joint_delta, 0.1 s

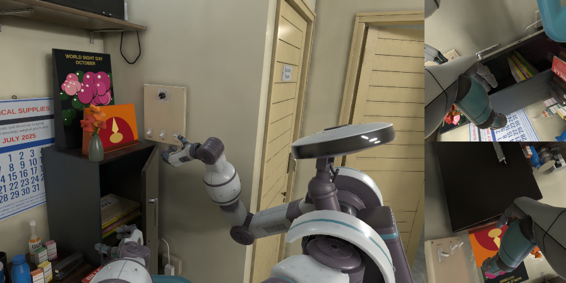R joints 73 14 -20 124 -4 -95 -109, 775 -207 1345, 81 -53 25, 54 51 -67, 57, tips 22 6 153, 22 110 155, 8 55 93. L joints 113 67 -104 124 -15 -20 17, 749 176 1094, 98 0 -20, 0 100 1, 70, tips 21 -13 153, 30 -103 155, 6 -103 154. Torso joints 471. Camera 64 792 1678, 44 -86 -24, -88 -46 5

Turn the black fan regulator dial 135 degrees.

R591493469393425472485499t500501500i500500500m500500500 L501500500500501501500501t500500500i500501500m500501500
